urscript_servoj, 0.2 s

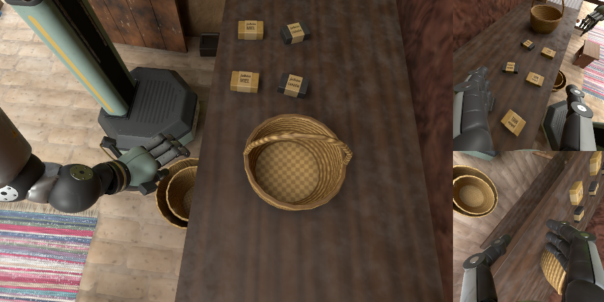R joints -25 137 -57 104 48 40 87, 398 -521 872, 38 51 -77, 46 62 64, 59, tips 0 -40 145, 23 37 147, 0 37 147, -23 38 147. L joints 118 61 -106 120 -36 18 -172, 543 89 1035, 30 -73 -61, -92 -40 2, 126, tips 0 76 145, 23 -74 147, 0 -74 147, -23 -74 147. Torso joints 611. Camera 569 -704 1446, -7 36 -93, 99 12 -3
servoj([-0.4372, 2.3940, -0.9967, 1.8071, 0.8301, 0.6902, 1.5262]) # right
rq_move(135) # right
set_thumb([0.000, -0.040, 0.145]) # right
set_index([0.023, 0.037, 0.147]) # right
set_middle([0.000, 0.037, 0.147]) # right
set_ring([-0.023, 0.038, 0.147]) # right
servoj([2.0550, 1.0674, -1.8493, 2.0913, -0.6325, 0.3096, -3.0057]) # left
rq_move(0) # left
set_thumb([0.000, 0.076, 0.145]) # left
set_index([0.023, -0.074, 0.147]) # left
set_middle([0.000, -0.074, 0.147]) # left
set_ring([-0.023, -0.074, 0.147]) # left
set_torso([0.611])

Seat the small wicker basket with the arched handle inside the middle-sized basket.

servoj([-0.4151, 2.4179, -0.9042, 1.6931, 0.8195, 0.8209, 1.6152]) # right
rq_move(134) # right
set_index([0.023, 0.038, 0.147]) # right
set_middle([0.000, 0.038, 0.147]) # right
servoj([2.0567, 1.0674, -1.8484, 2.0907, -0.6338, 0.3114, -3.0044]) # left
set_torso([0.610])
